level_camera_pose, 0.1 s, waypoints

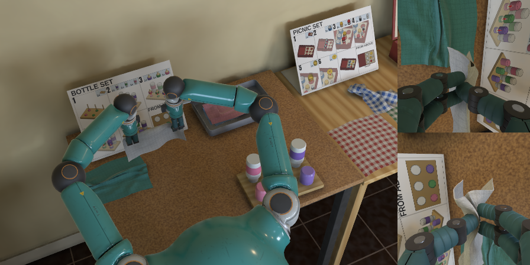R -161 1205 1193, -11 95 29, 37 31 -88, 0, tips 0 7 141, 12 22 145, -12 22 145. L -317 1206 1118, -12 95 28, -36 -31 88, 0, tips 0 0 140, 12 -7 145, -12 -7 145. Base. Camera 1405, -4 73 68, 100 6 0
R460801548489595529537531412000t500500500i500500500m500500500 L421801529488595528464469588000t500500500i500500500m500500500 B500500500

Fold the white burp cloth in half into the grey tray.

Rt500521484i500478492m500478492 L421802529489595528464470588000t500480487i500522488m500522488 B503476499
